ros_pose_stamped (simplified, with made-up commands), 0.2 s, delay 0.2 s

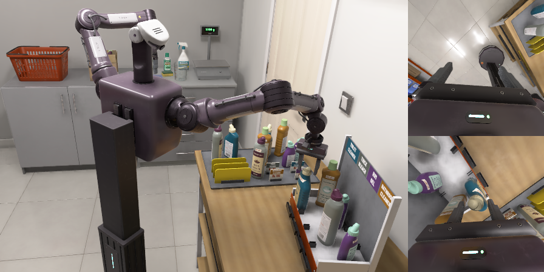R 426 -548 234, 0 0 -100, -10 100 0, 55. L 414 357 477, 0 0 -100, 0 -100 0, 110. Base. Camera -762 -888 959, 72 53 -45, 61 -80 3
right_pose: {position: {x: 0.4263, y: -0.5481, z: 0.2341}, orientation: {x: 0.049, y: -0.999, z: 0.001, w: 0.001}}
right_gripper: {position: 0.0550}
left_pose: {position: {x: 0.4143, y: 0.3568, z: 0.4775}, orientation: {x: 1.000, y: 0.000, z: -0.001, w: 0.000}}
left_gripper: {position: 0.1100}
base: {forward: 0.0000, left: 0.0000, turn_left: 0.000}

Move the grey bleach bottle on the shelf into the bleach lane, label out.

right_pose: {position: {x: 0.4218, y: -0.5506, z: 0.2780}, orientation: {x: 0.050, y: -0.999, z: 0.001, w: 0.001}}
left_pose: {position: {x: 0.4142, y: 0.3571, z: 0.4775}, orientation: {x: 1.000, y: 0.000, z: -0.001, w: 0.001}}
